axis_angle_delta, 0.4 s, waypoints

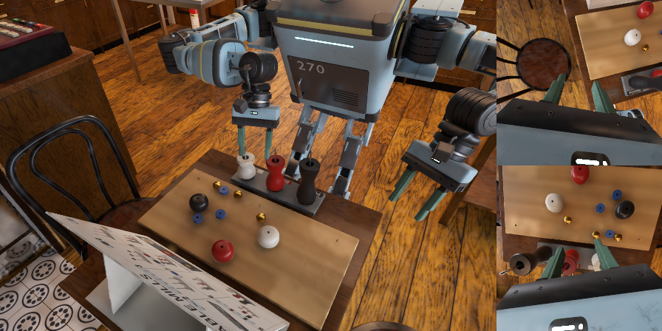R 501 -30 937, 32 11 -94, 32 -95 0, 56. L 503 337 946, 43 -21 -88, -43 -90 0, 50. Base. Camera 1007 301 1430, -61 -43 -66, -54 84 -5

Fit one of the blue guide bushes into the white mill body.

right position: 7.7 -4.2 -4.1; rotation: 0.00 -0.05 1.00 5.2; gripper: 5.0
left position: 0.0 0.0 0.0
base: 0.0 0.0 0.0
